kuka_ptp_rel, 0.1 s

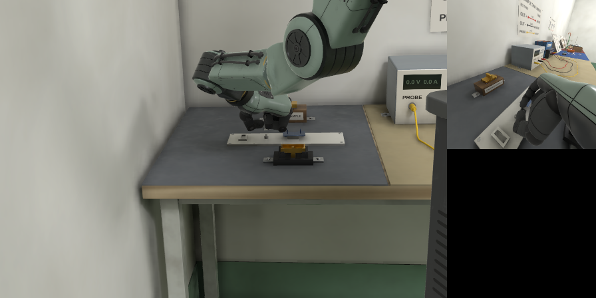R joints -15 28 52 -54 -76 134, 737 -18 858, 52 -16 -84, -13 -99 10, 2, tips 22 40 129, 25 69 131, 8 53 79, -14 50 71. Torso joints 748. Camera -588 501 1300, 90 -28 -33, -31 -95 -5

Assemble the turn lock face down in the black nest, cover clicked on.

PTP_REL {A1 0.27, A2 -1.91, A3 3.44, A4 0.55, A5 0.67, A6 -4.95}
GRIP(0.0)
